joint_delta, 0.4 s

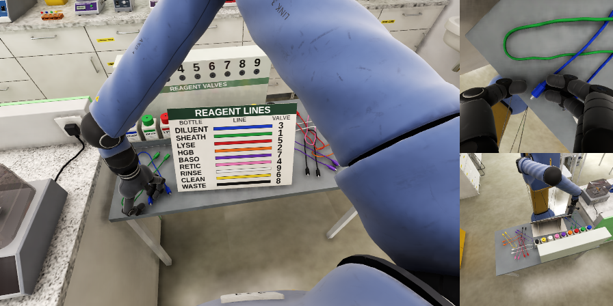R joints 108 -6 -128 111 -47 4 -115, 556 167 806, 0 0 -100, 72 -69 0, 30, tips 0 -27 158, 15 25 160, -15 25 160. Torso joints 697. Base. Camera 131 -21 1508, 62 -16 -77, -25 -97 0

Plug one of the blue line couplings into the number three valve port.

R496498498497501498499499t500500500i500501500m500501500 B500500500
